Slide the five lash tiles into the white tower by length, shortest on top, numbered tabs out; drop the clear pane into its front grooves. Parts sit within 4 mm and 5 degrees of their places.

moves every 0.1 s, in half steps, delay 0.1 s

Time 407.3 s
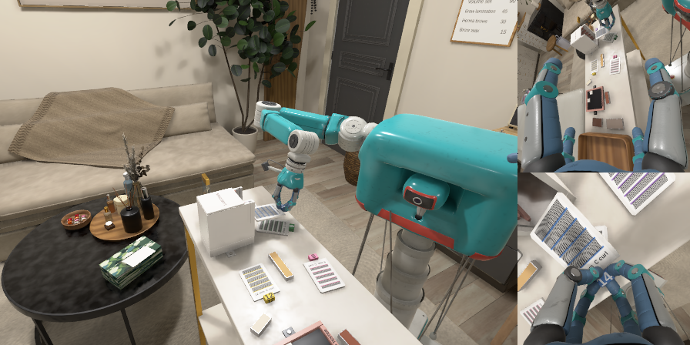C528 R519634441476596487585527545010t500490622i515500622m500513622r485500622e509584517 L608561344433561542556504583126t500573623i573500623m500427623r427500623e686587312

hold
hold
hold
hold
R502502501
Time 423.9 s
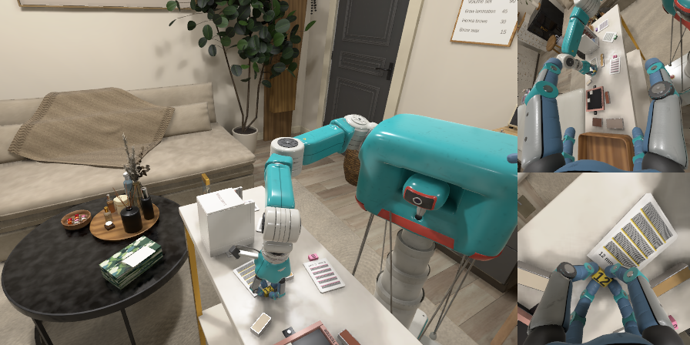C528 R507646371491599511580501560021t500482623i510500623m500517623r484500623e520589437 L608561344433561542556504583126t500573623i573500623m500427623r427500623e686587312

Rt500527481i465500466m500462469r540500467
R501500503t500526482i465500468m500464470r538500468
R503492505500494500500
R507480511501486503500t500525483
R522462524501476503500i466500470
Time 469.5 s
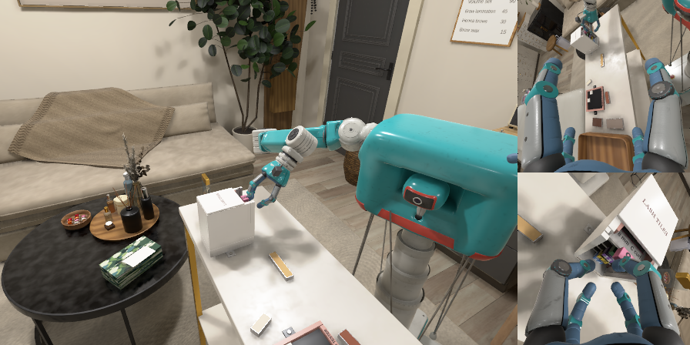C528 R498620426441574468452500588034t500476623i524500623m500524623r476500623e507605508 L608561344433561542556504583126t500573623i573500623m500427623r427500623e686587312

R488500492e497476503
R495502496e497484501
hold
R498502499i503500501
hold
Rt500499500i506500501m500501500r499500500
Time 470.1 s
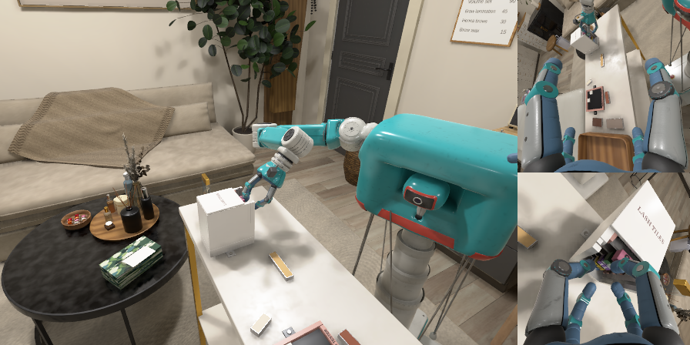C528 R496619425441574468452500588034t500476623i521500622m500524623r476500623e506601508 L608561344433561542556504583126t500573623i573500623m500427623r427500623e686587312

R505500504t500491500i516500501m500510500r491500500
R516496509t500490500i519500501
R526488517499496497500i518500500r492500500
R532482525500490494500i512500500
R523478534501474490500i500500499
R501474544504452489500i495500500
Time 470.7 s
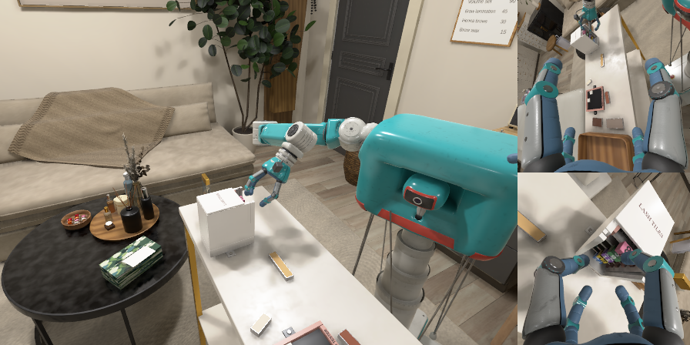C528 R502616429445576464447502585054t500466623i540500623m500533623r467500623e509597516 L608561344433561542556504583126t500573623i573500623m500427623r427500623e686587312

R483468547512440495500i494500500e549444605
R471460546522436509500e543454572
R457464537535440517500e523456534
R443472528544446520500e500460494
R432480523550450520500e482474469
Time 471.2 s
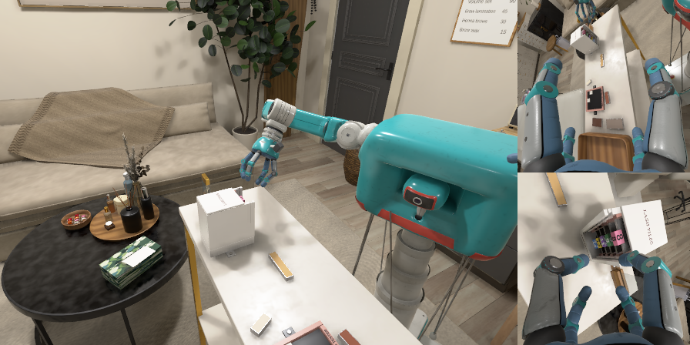C528 R494607440464583457412485545054t500466623i534500623m500534623r466500623e517584531 L608561344433561542556504583126t500573623i573500623m500427623r427500623e686587312

R426492523553450518500e472496454
R424496522552448516500e472506454
R421500526546444512500
R427502528539446510500
R435504526529450507500
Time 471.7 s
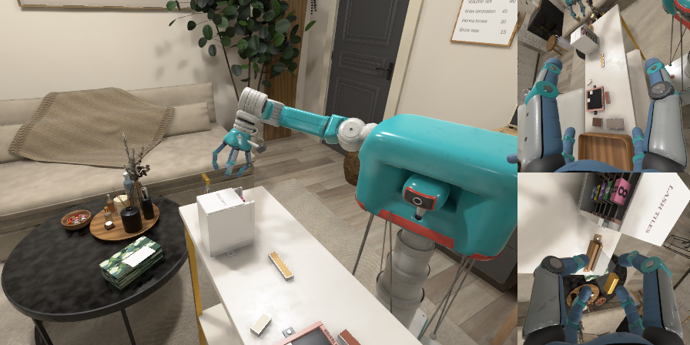C528 R473605447466592480408463486054t500466623i534500623m500534623r466500623e511584521 L608561344433561542556504583126t500573623i573500623m500427623r427500623e686587312

R450506520519460506500
R467508513510472503500
R483506507504484501500
R495504503502494501500
hold
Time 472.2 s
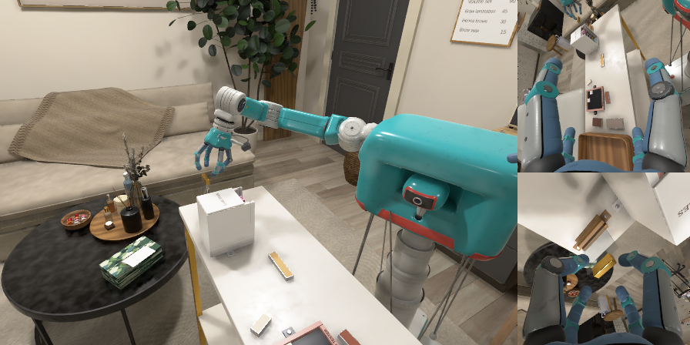C528 R463606451468593483417464457054t500466623i534500623m500534623r466500623e510585519 L608561344433561542556504583126t500573623i573500623m500427623r427500623e686587312

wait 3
R501500503
hold
R501500503
hold
hold
R500508500
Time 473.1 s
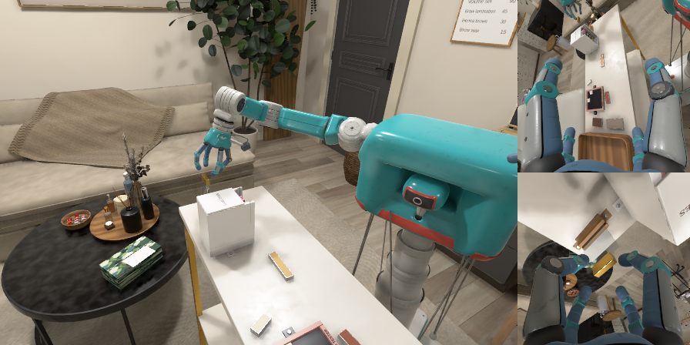C528 R463606451468593483417464457054t500466623i534500623m500534623r466500623e510585519 L608561344433561542556504583126t500573623i573500623m500427623r427500623e686587312

R496516499
R492528498
R490534497
R493532496
R495522496
